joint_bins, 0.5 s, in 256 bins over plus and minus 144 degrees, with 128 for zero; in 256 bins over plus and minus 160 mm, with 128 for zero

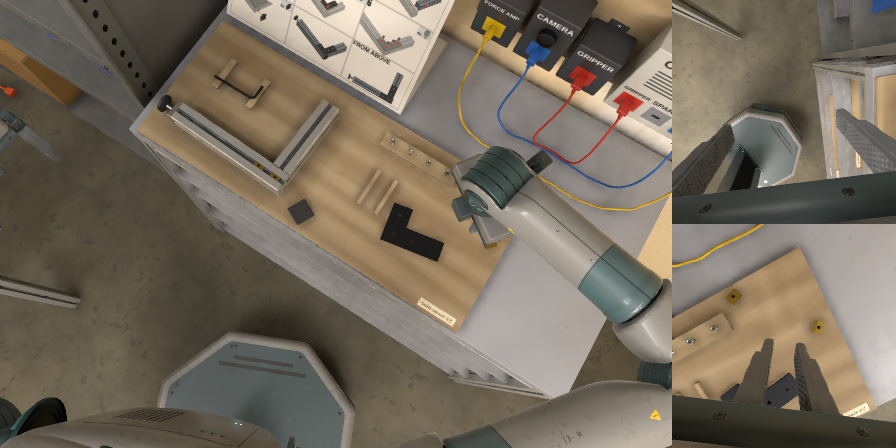R joints 102 66 -100 121 -93 92 -65, 517 -393 926, 8 -12 -99, -87 -50 -1, 27. L joints 90 64 -62 130 -71 111 -45, 422 331 1040, 0 0 -100, 91 -42 0, 128. Torso joints 638. Base. Camera 240 -182 1867, 24 2 -97, 15 -99 1

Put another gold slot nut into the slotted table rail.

126 133 126 128 124 126 128 53 128 128 128 128 128 128 128 255 128 128 128 128
